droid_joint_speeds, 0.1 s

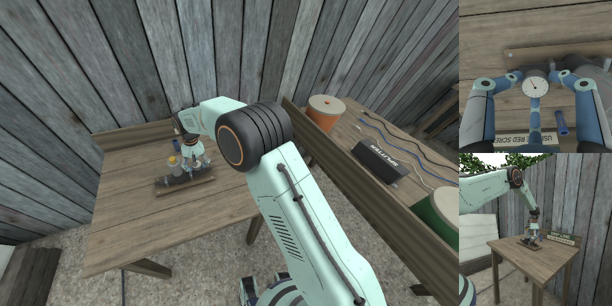R joints -30 44 73 -4 57 -37, 517 306 97, 0 0 -100, 36 93 0, 48, tips 0 -32 147, 28 17 146, -27 15 147. Torso joints 273. Base. Camera 50 202 700, 65 -7 -76, -10 -99 0

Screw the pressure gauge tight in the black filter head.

[0.03, -0.03, 0.05, 0.09, -0.06, -2.22, 0.61, 0.000, 0.000, 0.000, -0.018, -0.003, 0.000, 0.000, 0.000, 0.000, 0.000, 0.000, 0.000, 0.00]
